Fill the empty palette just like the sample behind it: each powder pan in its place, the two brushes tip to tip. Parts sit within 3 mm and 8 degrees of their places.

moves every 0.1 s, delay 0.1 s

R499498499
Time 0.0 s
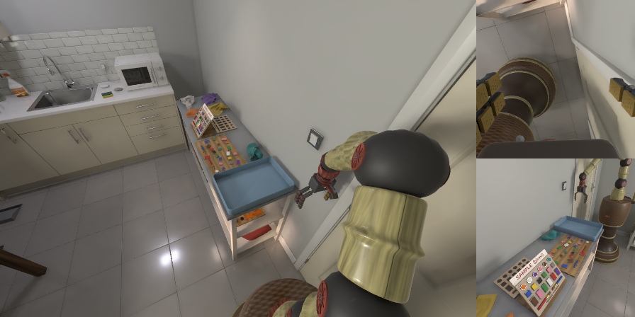C544 R591689368500600500598500522132e562550295

B500501500
B502503498
B504506496
B506510495
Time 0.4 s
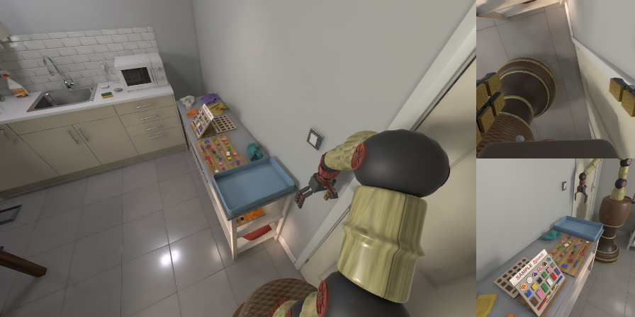C544 R591689368500600500598500522132e562550296

B507514493
B509517491
B511520490
B513523488
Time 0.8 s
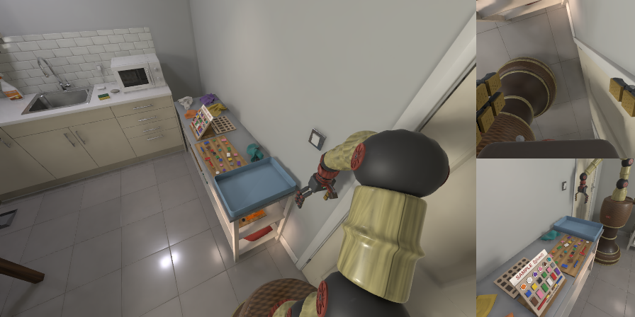C544 R591689368500600500598500522132e562550296

B515526486
B517530484
B518533483
B520536482
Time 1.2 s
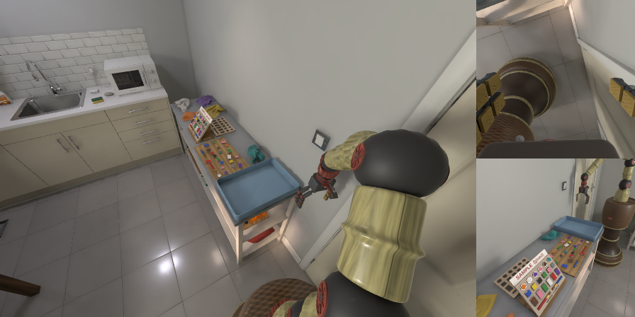C544 R591689368500600500598500522132e562550295

B522538480
B523541478
R500499499 B524544477
B526546476
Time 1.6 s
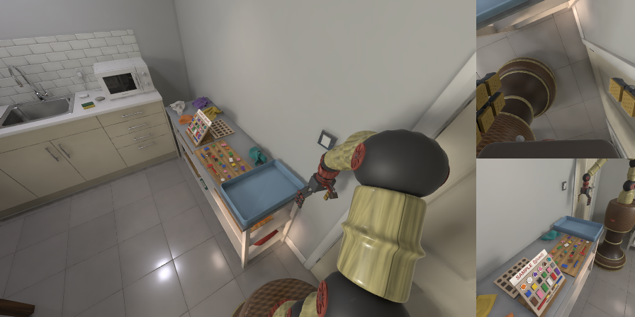C544 R591689368500600500598500522132e564550295

B528549475
B530551473
B531553472
B532555471
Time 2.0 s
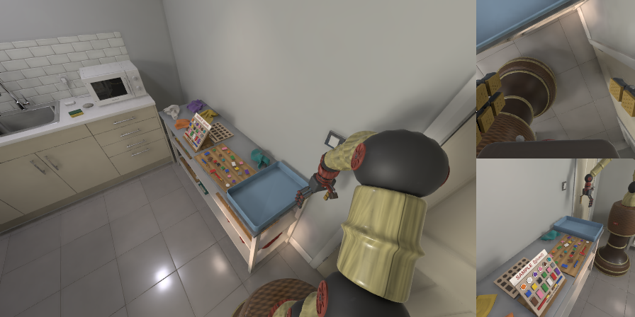C544 R591689368500600500598500522132e565550295

B533557470
B534559469
B535561468
B536562467
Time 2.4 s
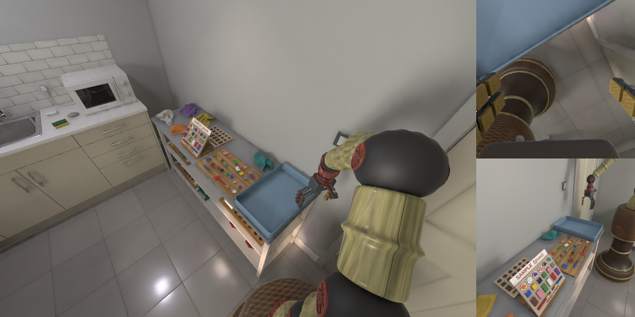C544 R591689368500600500598500522132e562550296

B537563466
B538565466
B538566465
B538567465
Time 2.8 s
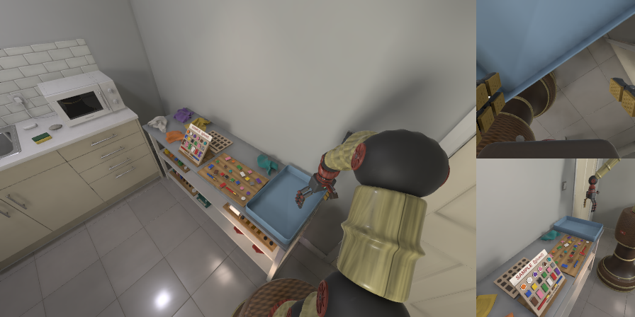C544 R591689368500600500598500522132e562550296

B539567465
B540568464
B540568464
B540568464
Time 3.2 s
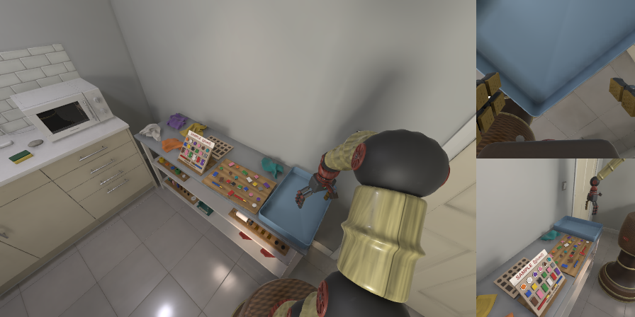C544 R591689368500600500598500522132e566550295

B540568464
B540569463
B540568464
B540568464
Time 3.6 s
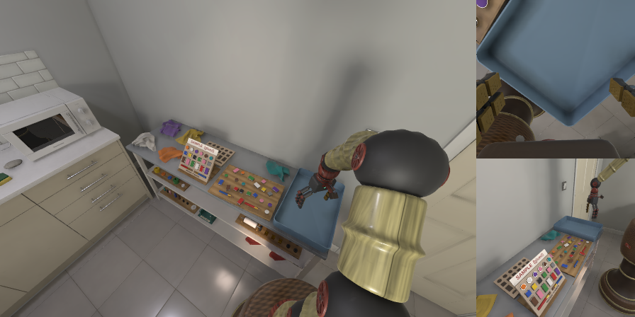C544 R592689368500600500598500522132e563550296

B539567465
B538566465
B538565465
B538565466
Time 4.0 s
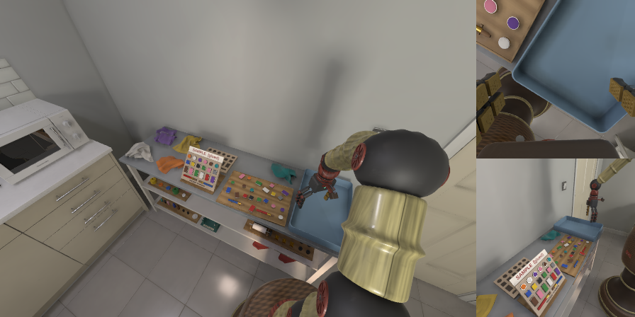C544 R592689368500600500598500522132e563550296

B537564467
B536562467
B535560468
B534558469
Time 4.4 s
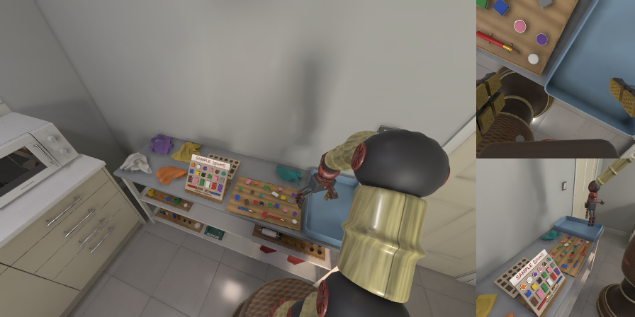C544 R592689368500600500598500522132e566550295

B532557470
B531555471
B530553472
B529550473
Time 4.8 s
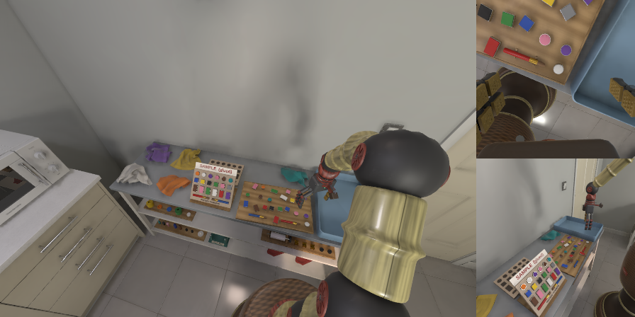C544 R592689368500600500598500522132e563550296

B528548475
B527546476
B525543477
B523541479
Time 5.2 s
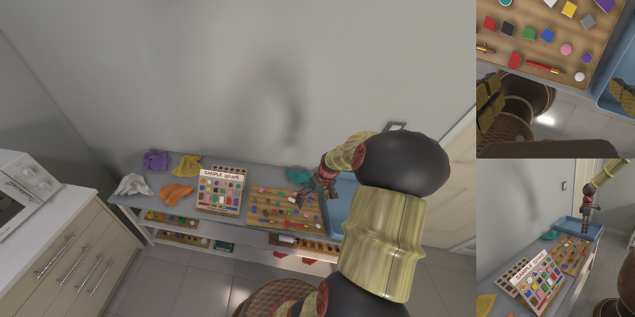C544 R592689368500600500598500522132e563550295

B521538480
B519535482
B518532483
B516529485
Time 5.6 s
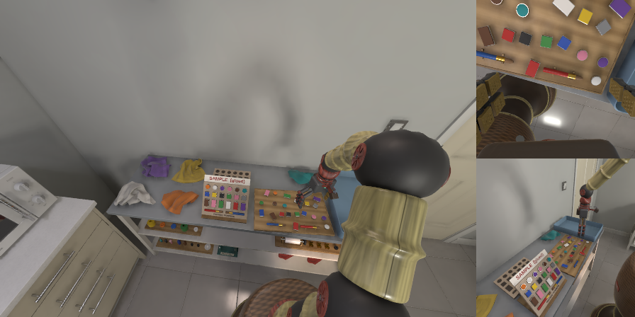C544 R592689368500600500598500522132e565550295

B514526486
B513522488
B511519490
B509516492
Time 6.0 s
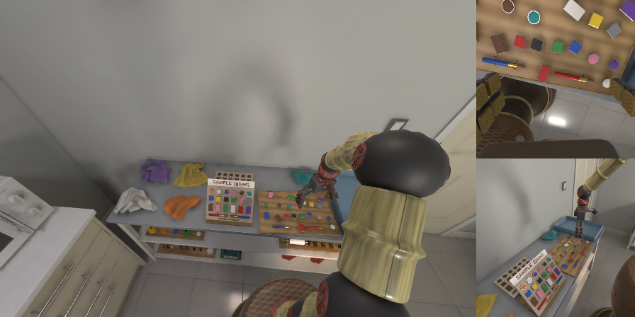C544 R592689368500600500598500522132e564550295

B507513493
B505510495
B503506497
hold
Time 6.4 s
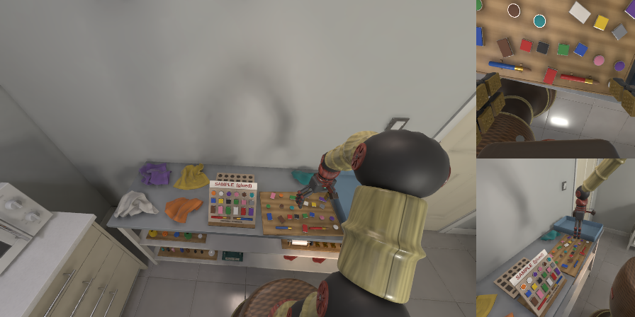C544 R592689368500600500598500522132e563550295

hold
hold
hold
hold
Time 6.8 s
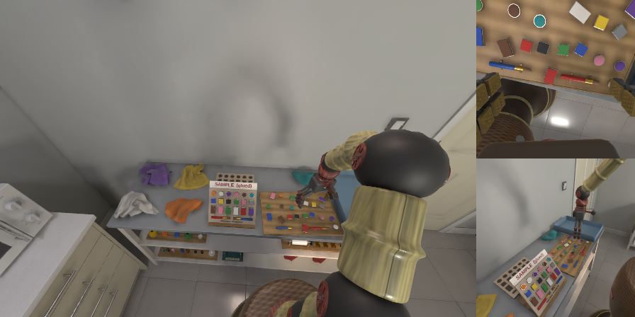C544 R591689368500600500598500522132e562550295

R492503496500491500460
R485508493500481500460
R478516489500471500460
R475521488501465500500
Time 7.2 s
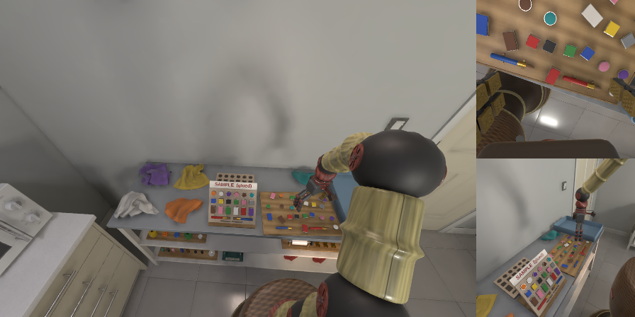C544 R586693366500600500589500546131e561550296

R473526487500463500500
R473528487500463500460
R472529487500463500460
R473530487501463501460
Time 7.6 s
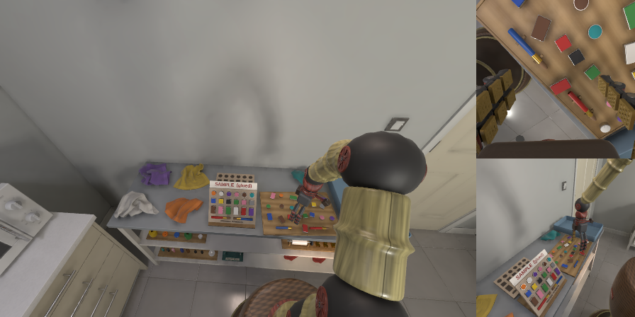C544 R577704361501600499558500582105e559553298

R475529488501465501460
R477528489500469500460
R481523491500475500460
R487517493500482501460
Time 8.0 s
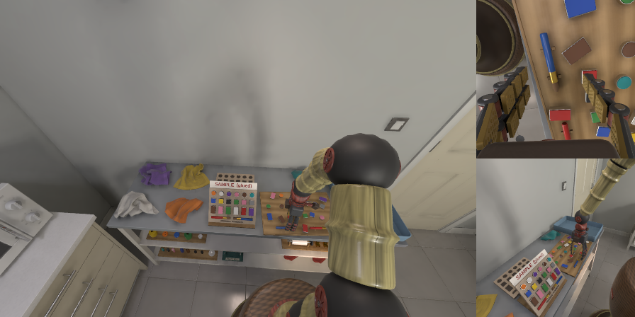C544 R566718357501600500509500600064e555558304

R494508496500491501460
R498502498501497500464
R500498499501500500500
hold
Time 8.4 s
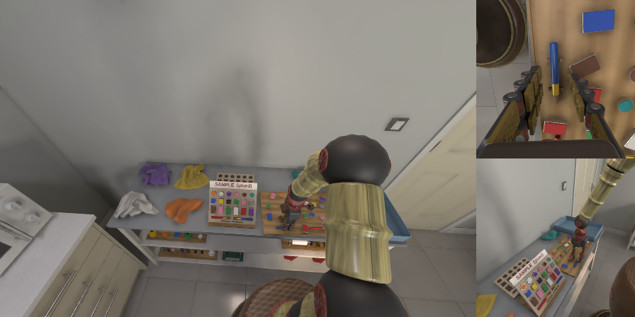C544 R564720356501600500500500600027e555559305

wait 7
R500498499
hold
R500498498
hold
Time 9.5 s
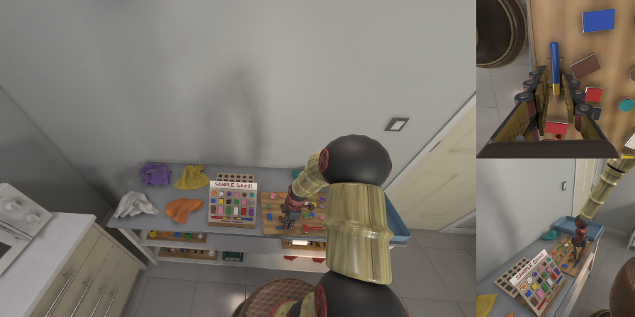C544 R564720356501600500500500600019e555559305

R500498499
R500500499
R500512499
R500523499
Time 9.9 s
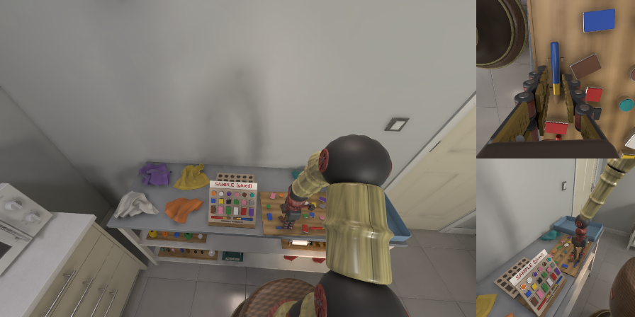C544 R564722356501600500500500600019e555561307

R500522499
R500511500
R500503499
hold
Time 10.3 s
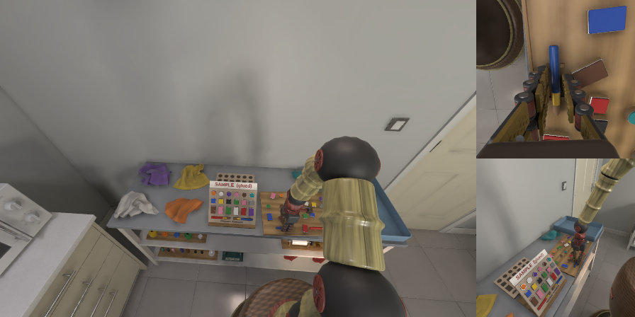C544 R564728356500600500500500600018e556564310

hold
hold
R500501499500500500490
hold
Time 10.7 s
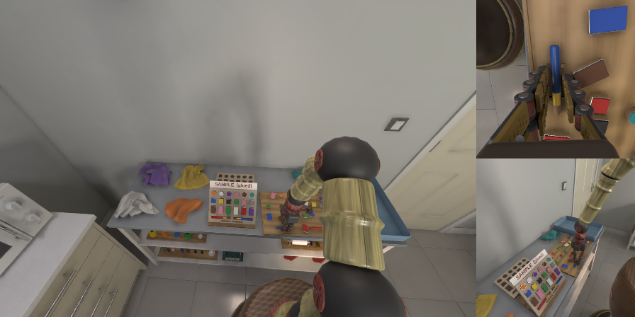C544 R564728356500600500500500600018e556565311

hold
hold
hold
hold
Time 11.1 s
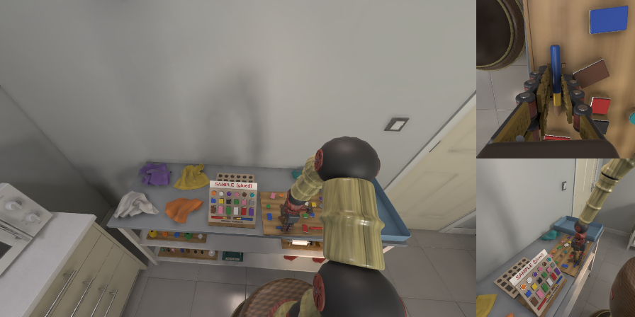C544 R564728356500600500500500600012e556565311

hold
hold
R500500499500500499496
hold
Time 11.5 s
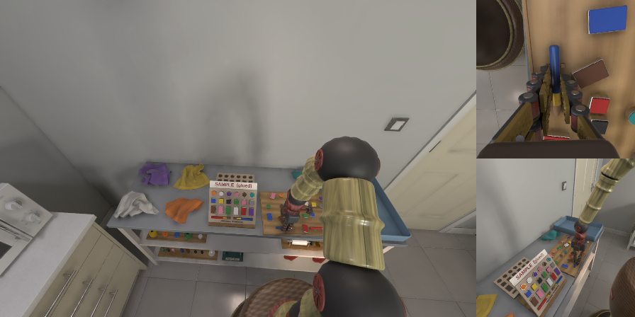C544 R564728356500600500500500600012e556565311

hold
R499488498
R499477500501502500500
R498476510501511500500
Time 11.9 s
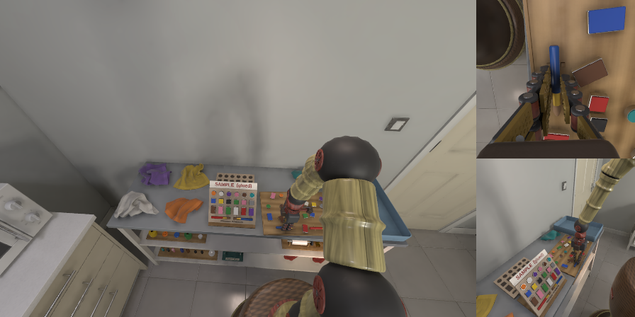C544 R564724356501600500501500600012e555562307

R498484522500522500500
R497491536499533500500
R496493546500540500500
R494494548500544500500
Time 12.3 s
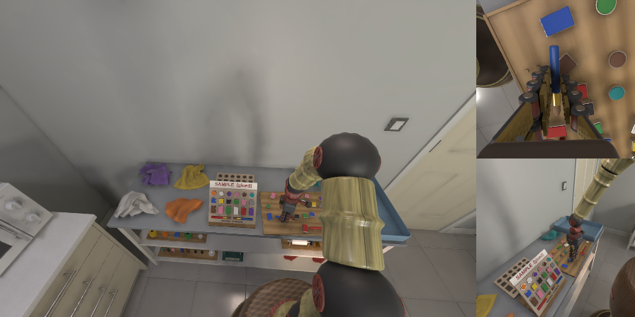C544 R563720367501600499536500593012e554562310

R493494547501545500500
R491495545502544500500
R489495546502544500500
R487496546501545500500
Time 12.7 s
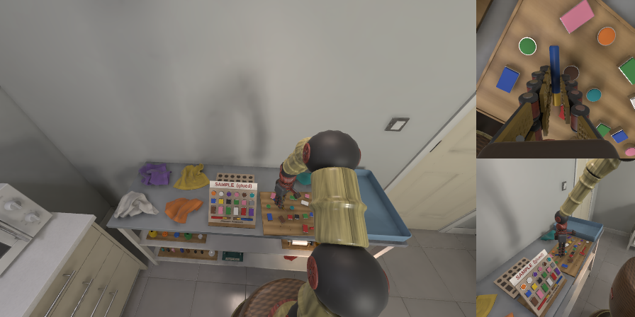C544 R559718389501600500589500546012e552569322

R484496545500545500500
R480497543500544500500
R476497540500544500500
R470498535499545499500
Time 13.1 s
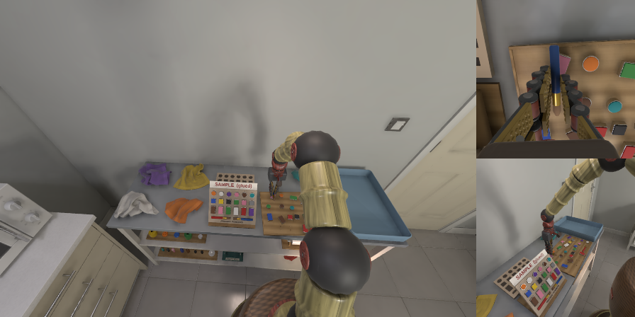C544 R551717408500600498598499482012e548577331

R464499530498545499500
R458499521498545499500
R454500511498544498500
R452500500498544497500
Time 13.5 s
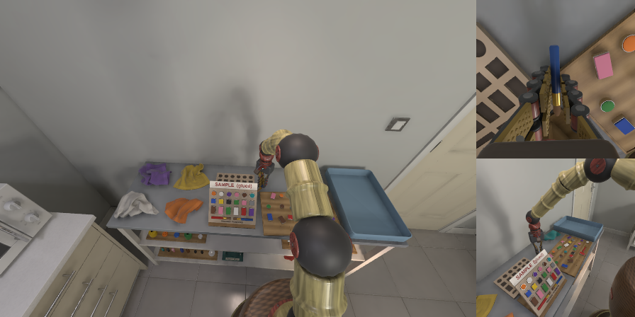C544 R537717417500600494573496432012e542583337

R453501491497544497500
R457502485498542498500
R463504483499538498500
R472504484500530498500
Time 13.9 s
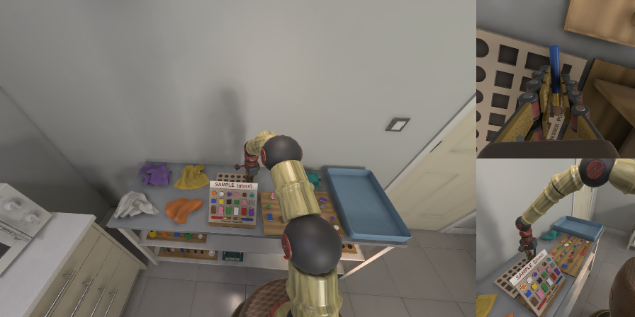C544 R517719413500600490514491401012e531584338

R481504488500521498500
R491502493500512500500
hold
hold
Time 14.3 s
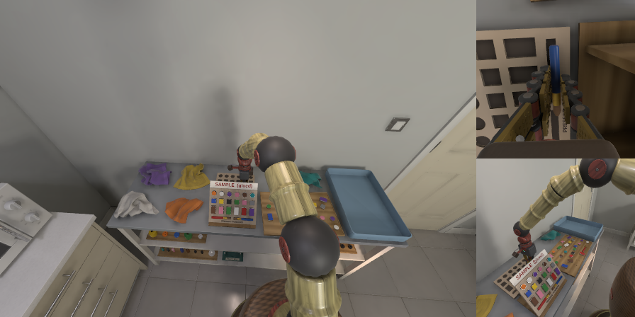C544 R511721410500600491493491401012e528584337

R501498499
hold
R501503500
R504512501
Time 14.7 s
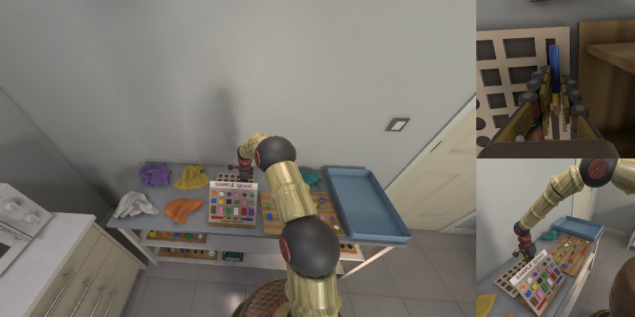C544 R511721410499600490493490401012e528585337

R504516501
R503513500
R501506499
R501501498
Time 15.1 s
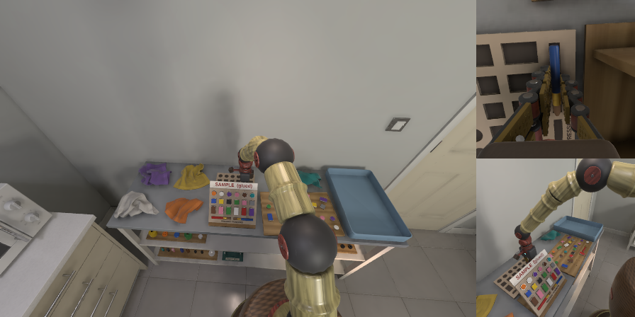C544 R512727410499600490493490401012e528588339

hold
hold
hold
hold
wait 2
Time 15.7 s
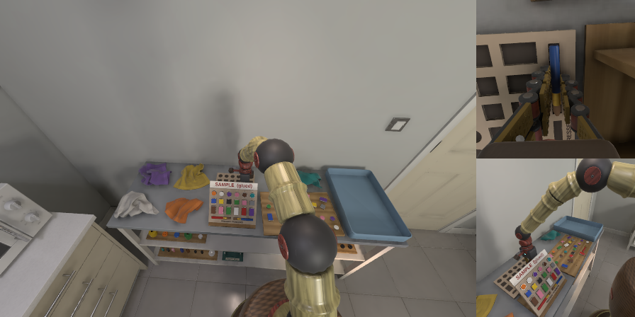C544 R512727410499600490493490401012e528588339

R502498499
hold
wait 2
R500499500500499499510
R500499500500500499506
